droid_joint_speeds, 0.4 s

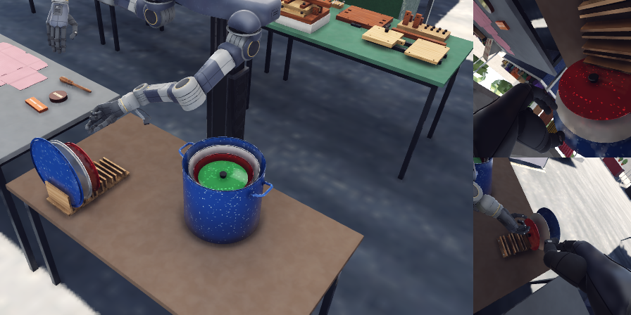R joints 86 92 -60 91 107 -94 -24, 401 -404 521, -11 -8 -99, 81 56 -14, 19, tips 51 87 76, 21 120 117, 4 123 122, -13 124 115, -30 109 99. L joints -7 72 -115 80 -5 -55 1, 530 -159 279, 99 5 -15, 2 89 45, 38, tips 15 -21 125, 24 -74 125, 6 -74 125, -10 -40 66, -21 -39 60. Torso joints 672. Base. Camera 1377 1083 1345, -64 -43 -64, -59 81 5

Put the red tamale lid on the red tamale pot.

[0.00, 0.01, 0.01, 0.00, 0.01, -0.01, 0.00, 0.80, 0.000, 0.000, 0.000, 0.000, 0.000, 0.000, 0.000, 0.000, 0.000, 0.000, 0.000, 0.000, 0.000, 0.000, 0.000, -0.25, -0.21, -0.13, -0.58, -0.50, 0.13, 0.23, 0.60, 0.000, 0.000, 0.000, 0.000, 0.000, 0.000, 0.000, 0.000, 0.000, 0.000, 0.000, 0.000, 0.000, 0.000, 0.000, -0.004, 0.000, 0.000, 0.000]
